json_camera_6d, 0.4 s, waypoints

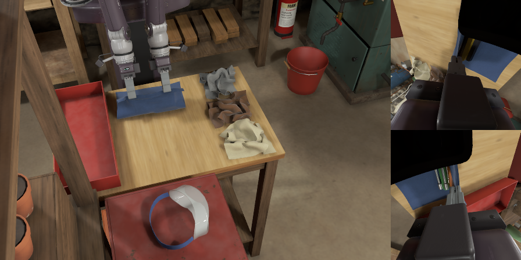R -230 -128 1461, 13 91 40, 22 36 -91, 2. L -105 -153 1477, 14 91 38, -21 -35 91, 2. Base. Camera 1874, -3 -68 -74
{"right": {"position": [-0.230, -0.128, 1.461], "rotation": [0.967, -0.201, 0.154, 0.219, 0.364, -0.905], "gripper": 0.002}, "left": {"position": [-0.105, -0.153, 1.477], "rotation": [-0.967, 0.208, -0.146, -0.214, -0.350, 0.912], "gripper": 0.002}, "base": [0.000, 0.000, 0.000]}

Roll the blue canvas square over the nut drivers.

{"right": {"position": [-0.228, -0.123, 1.457], "rotation": [0.968, -0.201, 0.154, 0.219, 0.363, -0.906], "gripper": 0.003}, "left": {"position": [-0.104, -0.148, 1.473], "rotation": [-0.967, 0.209, -0.146, -0.214, -0.349, 0.912], "gripper": 0.002}, "base": [-0.004, 0.000, 0.000]}
